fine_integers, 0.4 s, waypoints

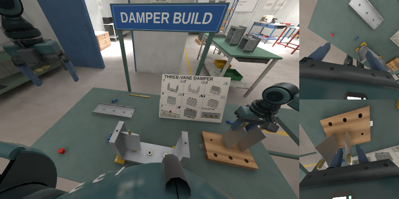R 437 -347 166, 1 0 -100, 1 100 0, 40. L 361 407 384, 0 0 -100, 43 -90 0, 110. Base. Head 11 42. Camera 111 16 574, 73 14 -67, 19 -98 0
43746,-34686,16588,124,31331,-2,4021,36146,40729,38362,30627,6863,-27,11000,0,0,0,1884,7330

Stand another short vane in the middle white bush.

43746,-34698,16547,203,31302,-32,21,36078,40721,38329,30627,6863,-27,11000,-28,13,-3,1883,7324
